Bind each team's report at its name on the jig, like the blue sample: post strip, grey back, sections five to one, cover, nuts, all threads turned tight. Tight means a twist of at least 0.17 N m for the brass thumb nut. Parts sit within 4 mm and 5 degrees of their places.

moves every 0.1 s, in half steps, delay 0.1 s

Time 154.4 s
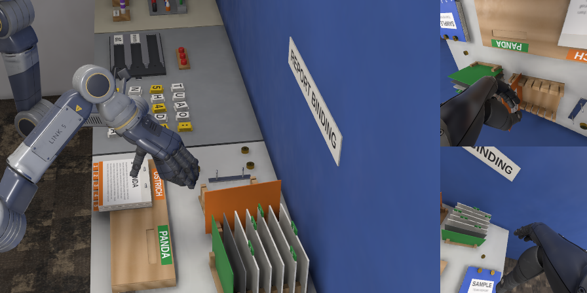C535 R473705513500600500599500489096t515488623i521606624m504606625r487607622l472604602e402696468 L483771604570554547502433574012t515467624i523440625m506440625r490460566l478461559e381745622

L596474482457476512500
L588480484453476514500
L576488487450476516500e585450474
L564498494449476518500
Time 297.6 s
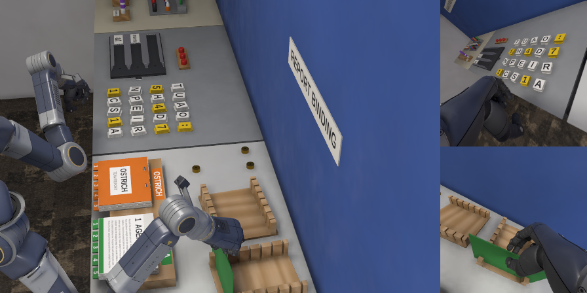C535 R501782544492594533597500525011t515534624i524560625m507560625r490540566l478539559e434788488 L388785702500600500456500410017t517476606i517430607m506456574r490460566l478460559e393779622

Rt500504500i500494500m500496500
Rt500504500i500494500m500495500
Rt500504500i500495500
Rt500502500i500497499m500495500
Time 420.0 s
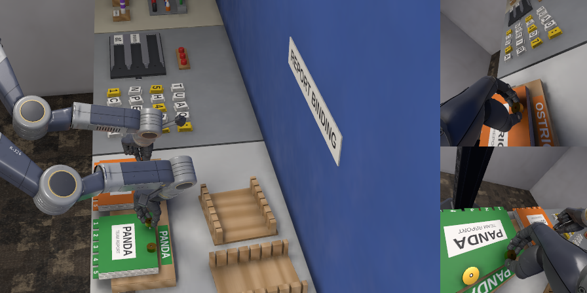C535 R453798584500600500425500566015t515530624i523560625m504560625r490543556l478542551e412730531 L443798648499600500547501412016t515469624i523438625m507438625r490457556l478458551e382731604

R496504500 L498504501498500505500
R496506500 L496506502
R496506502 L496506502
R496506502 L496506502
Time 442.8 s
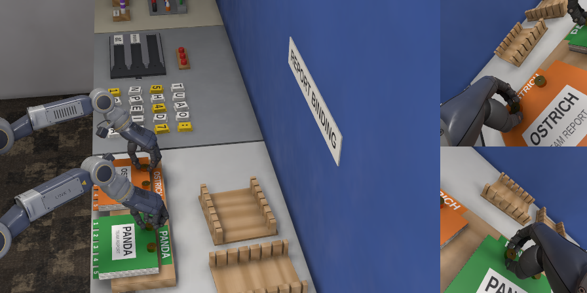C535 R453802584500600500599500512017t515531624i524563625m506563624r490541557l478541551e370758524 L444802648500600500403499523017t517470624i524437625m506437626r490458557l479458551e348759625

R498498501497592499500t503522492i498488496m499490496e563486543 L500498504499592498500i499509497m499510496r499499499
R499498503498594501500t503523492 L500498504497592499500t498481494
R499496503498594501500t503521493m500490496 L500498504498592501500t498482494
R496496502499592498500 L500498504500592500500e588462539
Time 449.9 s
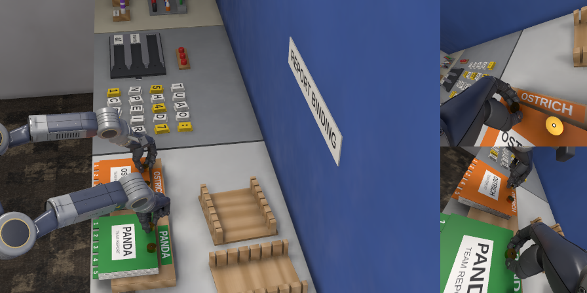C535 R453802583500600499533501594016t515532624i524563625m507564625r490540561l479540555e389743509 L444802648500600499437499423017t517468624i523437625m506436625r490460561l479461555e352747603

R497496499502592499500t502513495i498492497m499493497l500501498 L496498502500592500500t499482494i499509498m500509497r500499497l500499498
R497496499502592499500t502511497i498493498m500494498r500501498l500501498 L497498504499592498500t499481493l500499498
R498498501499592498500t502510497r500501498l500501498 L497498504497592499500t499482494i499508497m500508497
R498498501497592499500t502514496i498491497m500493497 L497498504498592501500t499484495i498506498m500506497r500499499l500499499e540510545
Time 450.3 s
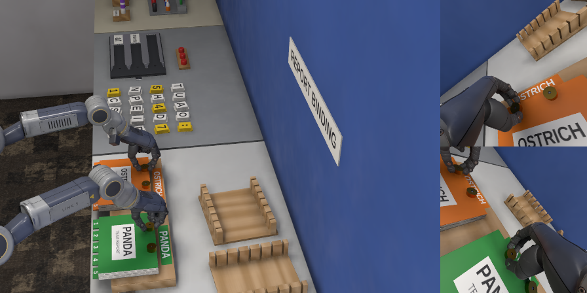C535 R453802583500600501585500552017t515531623i524563625m506564625r490541558l478541552e374754516 L444802648500600500402500480017t516469624i524438625m506437625r490459558l479460553e344757619

R498498501497592499500t502516495r499501499 L497498504498592501500t498487496i498505498m500505497l500499499
R500498500497592499500t502517495i499489497m500490497r499501499e543496543 L499498503500592500500t498488497i498505499m500505498r500499499
R498496501497592499500t502518495 L499498503499592498500r499499499l500499499
R498496501499592498500 L499498503497594499500t498485496i499506498m500506498
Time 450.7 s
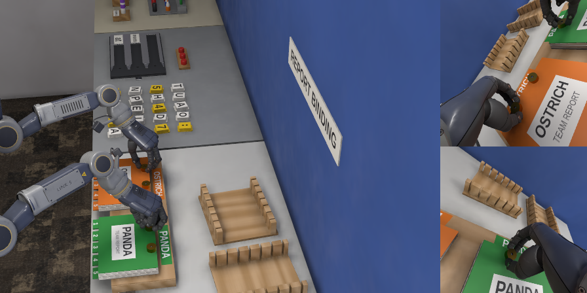C535 R453802584500600500599500486017t515531624i524563625m506563625r490542556l478542551e374758528 L443802648500600501412499547018t516469624i524437625m506436625r490459557l478459551e355758626

R498498501500592500500t502517495m500491496r500501500 L500498504498594501500t498486496r499499499e596466533
R498498501500592500500t501512496i498492497m500493497 L500498504500592500500t498488496i499505498m500504498
R496498502500592500500t501509497i498494498m500495497 L499498503500592500500t497490497i499504499
R496498502500592500500t501506498i498496498m499497498e555462571 L499498503499592503500r500499500
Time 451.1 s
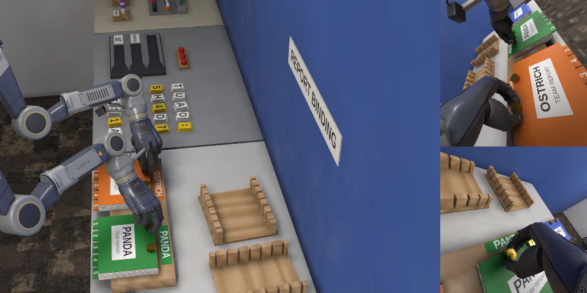C535 R453802584500600500567499426017t515531624i525562626m507563626r490543556l478542551e387753541 L444802648501600500462500593017t517469624i524437625m506436625r489458556l478458551e373752633

R498498501500592500500t501505499i499496499 L499498503499592503500t497488496i499506498m500505498
R499498498500592500500t501508498i499494498m500495498r500500501l500500501 L498498501500592500500t497485495i499508498m500507498
R499498498502584499500t501514496i499491497m500492497 L499498498500586500500
R499498498502552499500t502518495i498489497m500491497 L497498499501554502500t497483494i499509497m500508497
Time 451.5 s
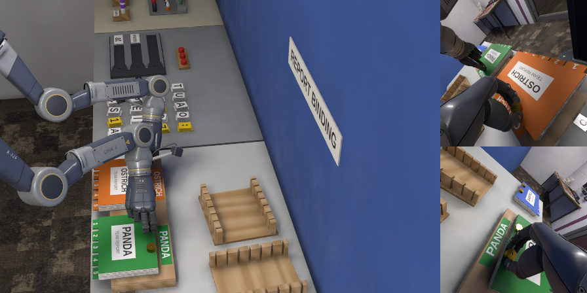C535 R453802584500600499503499400018t515530624i524563625m506564625r490543556l478542551e398745557 L444802649501600500530500595018t517469624i524437625m506436625r490457556l478458551e386744643

R499498498500518500500t502517495i498490497r500500499l501500500 L497498499501520502500
Lt497484495i499508498m500507497
Rt502514496i498491497l500500499 Lt496485495i498507498
Rt502512496i498492497m500493497
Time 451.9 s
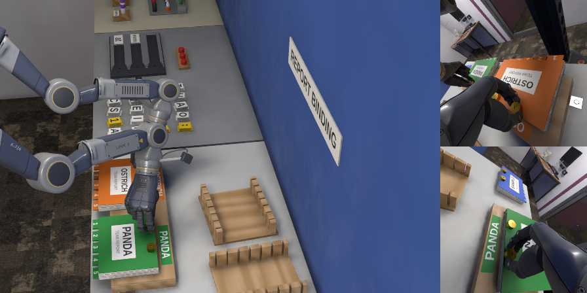C535 R453802584500600500480500402017t515531624i524562626m506563625r490543556l478542552e400741561 L444802648501600500552500585017t517469624i524438625m507436625r490457556l478458551e390740645

Rt502510497i498493498m500494498 Li498506498
R498498496t502509497m500495498 Lt497486495m499506497
R497496495
Rt501511497m500494498 Lt497485495
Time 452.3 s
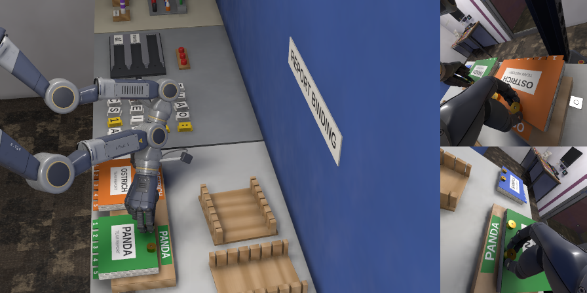C535 R453802584500600500480500402018t515530624i524562625m507563625r490543556l478542551e400741561 L444802648501600500552500585017t516469624i524437625m506436625r490457556l478458551e390740646

Rt501513497 Lt497482494i499508498m500508497
Lt498478492i498510497m500510496
Lt498477492
Rt501507498i499497499m500497499 Lt499488496i499505498m500505498
R498498496500498500500t500500499i500499500m500499500 L499498498501498502500t500501500i501500500m499500500
R498498496500492500500t500498500i500501500m500501500 L499498498501492502500t500502500i500498500m500498500
R498498496500484500500t500497500i500503500m500503500 L496498500501482502500t499503500i500497500m500497500
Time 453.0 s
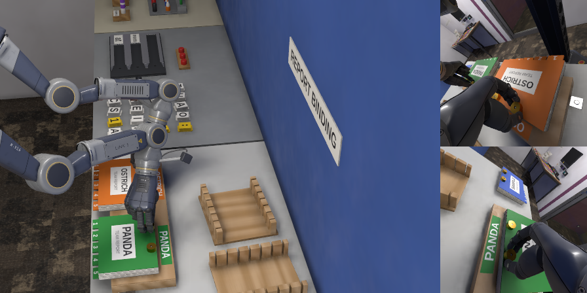C535 R453802584500600499482499402019t515528624i524563626m507563626r490543556l478542551e400742561 L444802648501600499551500586019t517470624i525436625m506436625r490457556l478458551e391740646

R497498499500460500500t500497500i500504500m500504500 L496498502501458502500t499503500i499497500m500496500e483516484
R496496500500424500500t500497500i500504500m500504500 L495496503500424500500m500498500
R493496499500400500500t500498500i500504500m500504500r500499501l500499501e460542422 L492496502500400500500t500502500
R493496499500392500500r500497503 L492496502501392502500
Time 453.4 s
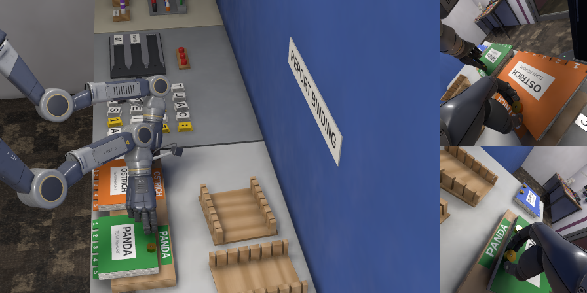C535 R453801584500600500523499403027t515525624i524567626m507567626r490543556l478542551e396747554 L444802649501600500511500599025t516473624i524433625m506432625r490457556l478458551e386744641

R496496500500392500500r500498506l501498505 L496494500501392502500t500501500i500499500r500501502l500501501
R497494499500392500500r500499504l501499503 L499494498500392500500t500501500i500498500m500499500r500500504l501503503e420536450
R501496497500392500500r500500503l501499506e431528427 L500496500500392500500r500501505l500501504
R501498497500392500500r500500502 L499498498500392500500t499501500r500501503l501502506
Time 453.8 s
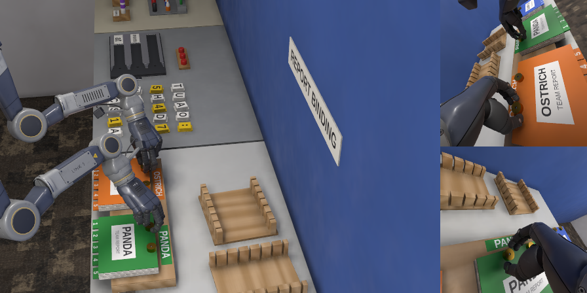C535 R453800584500600500587500451030t515524624i524569626m507569626r490540561l478540555e383755536 L444801649500600500435500576027t516474624i524432625m506432625r490457559l478460553e368754631

R501498497500396500500t500501500r500500502l501499504 L499498498500396500500r500503504e409522478
R499498498500400500500r500500502l500500502e462500454 L499498498500402500500r500502504l501501504
R500500496500404500500r500500502 L500498496499406498500r500501505
R502500495500406500500r500500502l500500501e526472434 L500500496499406498500r500500502e467492456
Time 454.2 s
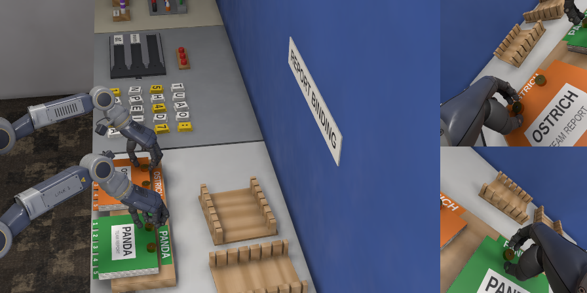C535 R453800584500600499597500526029t515525624i524569626m507569626r490540564l478539559e371758524 L443801649500600500400500509028t515475624i524431625m506431625r490460564l479461558e349759625

R502502495500406500500r500500502 L500500496500406500500r500500502l500500501
R502502495501406502500 L498500492501406502500
R501498497501408502500 L499500494499406503500
R502496499499406503500 L500500496499406503500
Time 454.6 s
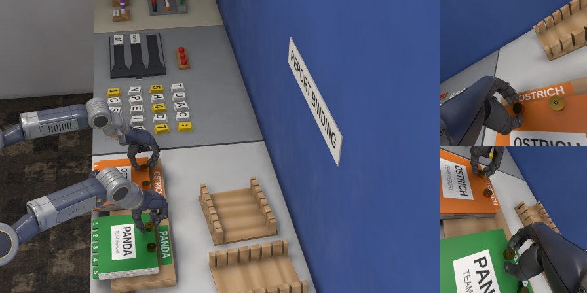C535 R453801583501600499563500577029t515525624i524569626m507569626r490540566l478539560e380750511 L443801649500600500414500449028t515475624i524431625m506431625r490460566l478461559e346754612

R501496502499404503500 L499498498501402502500
R500494504501400502500 L500496500500400500500
R500496504501394502500 L501496502500396500500
R499498503501392502500 L501498502501392502500
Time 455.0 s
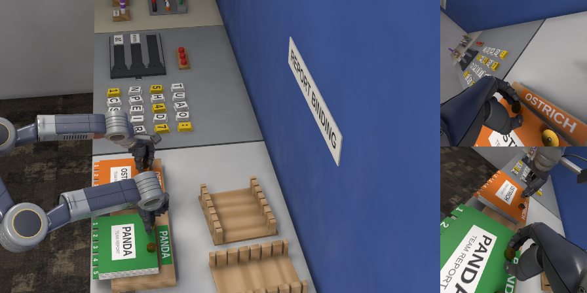C535 R453801583500600499486501599029t515525624i524569626m507569626r490540566l478539560e397738511 L444801648500600499478499402028t515475624i524431625m506431625r490460566l478461560e359742600

R498504501500392500500 L499504503501390502500
R498504501502412499500 L499504503500412500500
R497500504500456500500 L497500504500456500500e552472524
R496498500500488500500 L494498501500488500500
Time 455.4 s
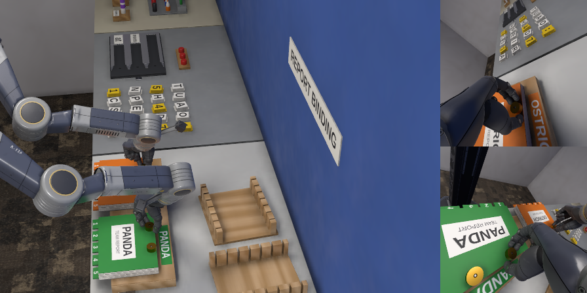C535 R454802583500600500426500567029t515525624i524569626m507569626r490540566l478539560e413729530 L444802648500600500546500411028t515475624i524431625m506431625r490460566l478461560e380732605

hold
hold
hold
R499500503
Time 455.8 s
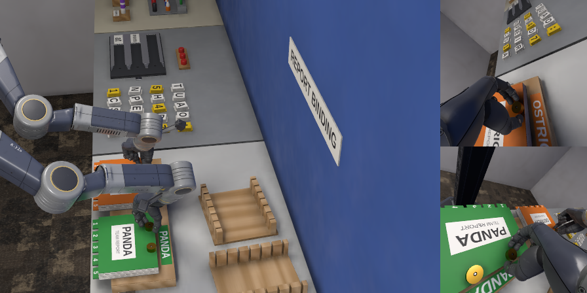C535 R453801583500600500425500566029t515525624i524569626m507569626r490540566l478539560e414728532 L444802648500600500548500412028t515475624i524431625m506431625r490460566l478461560e382731605

R499500507
hold
hold
hold
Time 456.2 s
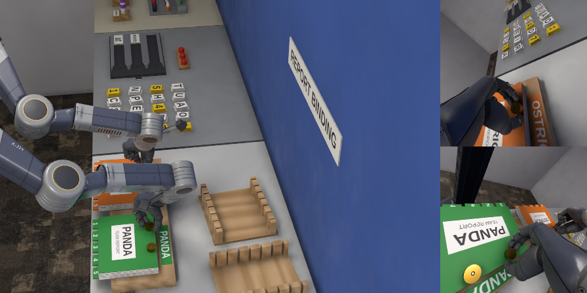C535 R454802584500600500425500566029t515525624i524569626m507569626r490540566l478539560e414728532 L444802648500600500547500412028t515475624i524431625m506431625r490460566l478461560e382731605

hold
R496500500500502500500t500503500i500496500m500496500e504494500 L498500501t500498500i500503500m500502500
R496500500500504500500t500505500i500494500m500494500 L501500502499502498500t500496500i500504500m500504500
R496498500500504500500i500494500 L499498503499504498500i500505500
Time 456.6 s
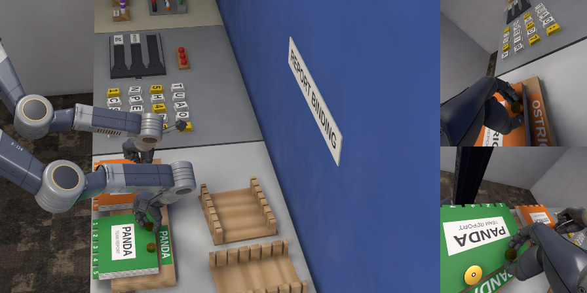C535 R453802583500600500426500567026t515526624i524567626m507568626r490540566l478539560e414727532 L444802648500600500547500412027t515474624i524433625m506432625r490460566l478461560e382731605

R496498502500510500500t500502500i500499500m500499500 L496498502500510500500t500497500i500504500m500504500
R497498499499542498500t501509497i499495498m499495497r500500499l501500499 L496498500500542500500t500501500i499500500m500499500
R497496499499574498500t502521493i498490496m499490495r500500497l501500497 L497498499500574500500t501485496i499507498m500506498r500499498l501500499
R496496500500590500500t503528489i498485495m499486494e440542422 L497496499502588499500t503469488i498514495m500513494r500500497l501500497e414542475
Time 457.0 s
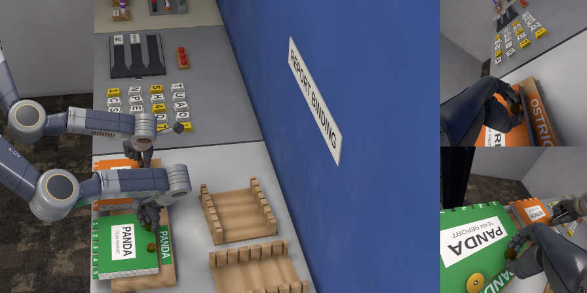C535 R453802584500600499442501582019t515530624i524564625m506565625r490540565l479539559e411730526 L444802648500600499526499404021t515472624i523436625m506435625r490460566l478461560e378733603

R496496500502592499500t504529488i498484495m499485494r500500497 L496496500501592497500t505459479i497522491m499520490
R496496502502592499500i498484494r500500497l501500497 L496496502500592500500t504463481i497521492m499519491r500500497
R497496504500592500500t506528488m499484493e432534460 L497496504500592500500t504466483i497520492r500500497l501499497
R497496504500592500500t506525490i497486495m500486494r500500497 L497498504500592500500t503470486i497519493m500517492
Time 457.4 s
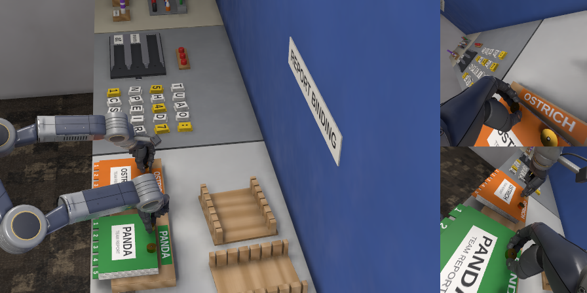C535 R453802583500600499508501600016t513532623i525562625m505564625r490540561l479539556e396739511 L444802647500600499459499409015t516467623i524437625m505436624r490460563l479461557e359743600

R499496503500590500500t505522492i497488496m501488495r500500497l500500498 L497498504502590499500t502474489i497515495m500514494r500500497
R498496501500590500500t505518494i497490497m501490496l500500498 L497498504501590497500t501479492i498512496m501511496r500499497l500500498
R498496501500592500500t504515495i497492497m500492497r500501498l500501498 L496498502499592498500t500483494i499509497m501508497l500500498
R496498502499594498500t504512497i498493498m499493498 L497498504500592500500t499487496i499507498m501506498r500499497l500500498
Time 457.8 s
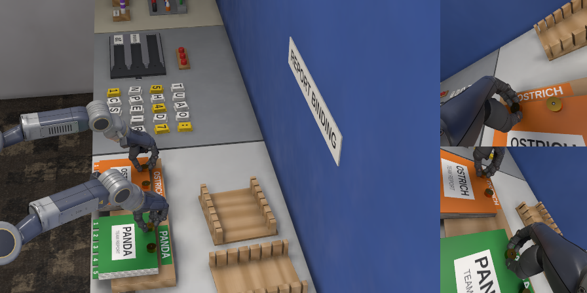C535 R453802583500600500569500573017t514532624i524563625m507564625r491540558l479539553e382748509 L444802648501600500411501455016t516468624i523438625m506437625r490460559l479460554e346753609

R496498500499594498500t503510497i498494498m500494498r499501499l500501499 L497498504500592500500t499489497i499506498m500505498l500499498
R496498502498592501500t503509497r499501499l500501499 L497498504498592501500t499490497i500505498m500504498r500499498e539510543
R498498501498592501500 L499500503498592501500t499490497
R497498499497592499500t503512497i499492498r500501499l500501499e540498545 L499498503498592501500t499488496i499507498m500506498r500499499l500499499
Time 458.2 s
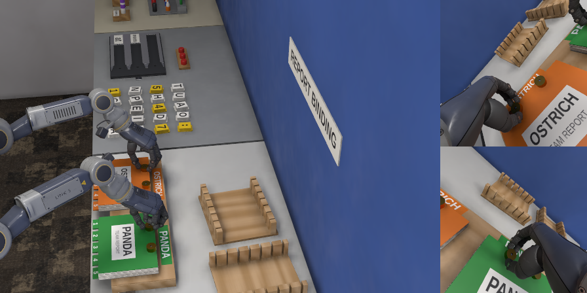C535 R453802584500600500599500512018t515530624i523563625m506564625r490541557l479541552e371758523 L444802648500600500403500523018t516469624i524437625m506437625r490459557l479459551e347759625

R496498500497592499500t503517495i499491498m499492497r500501499l500501499 L499498503499592498500t500482494i498508497m500507497r499498499
R496498502498594501500t503519494i499489497m499491496 L499498503499592498500t500478492i498511497m500509496
R496498502500594500500t502518494r500502499 L499496503498594501500e595466531
R496498502500592500500t502516495i498490497m500492497 L499498503498594501500
